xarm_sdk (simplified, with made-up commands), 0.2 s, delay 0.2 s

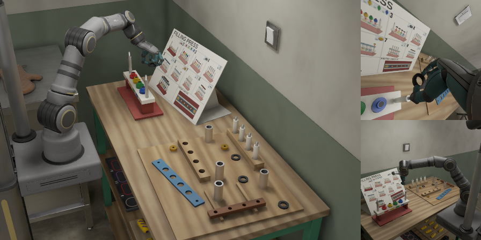R 491 270 235, 1 0 -100, 74 -67 1, 19, tips 14 17 91, 14 60 91, 5 37 53. Base. Camera -32 -1399 1085, 30 79 -54, 93 -36 0
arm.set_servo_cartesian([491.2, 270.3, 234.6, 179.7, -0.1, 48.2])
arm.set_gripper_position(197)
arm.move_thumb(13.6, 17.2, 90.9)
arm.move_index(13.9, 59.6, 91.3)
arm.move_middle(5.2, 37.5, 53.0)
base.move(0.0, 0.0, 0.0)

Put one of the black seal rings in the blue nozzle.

arm.set_servo_cartesian([462.3, 315.1, 151.9, 179.8, -0.3, 49.7])
arm.set_gripper_position(38)
arm.move_thumb(14.4, 30.7, 86.0)
arm.move_index(16.0, 45.6, 85.6)
arm.move_middle(5.2, 37.0, 53.6)
base.move(0.2, 0.0, 0.0)
